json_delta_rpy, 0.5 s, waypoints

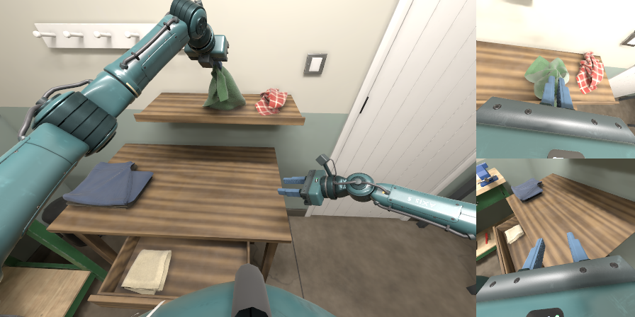R 511 -130 987, 40 78 -48, 89 -46 -1, 44. L 753 107 1296, 80 -13 -59, -16 -99 1, 6. Base. Head 3 40. Camera 114 5 1434, 76 4 -64, 5 -100 0

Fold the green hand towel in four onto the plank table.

{"right": {"position": {"x": -0.2, "y": -0.4, "z": 0.5}}, "left": {"position": {"x": -84.7, "y": 8.2, "z": 6.8}, "rotation": {"roll": 1.2, "pitch": 6.5, "yaw": 0.0}, "grip": 0.04}}
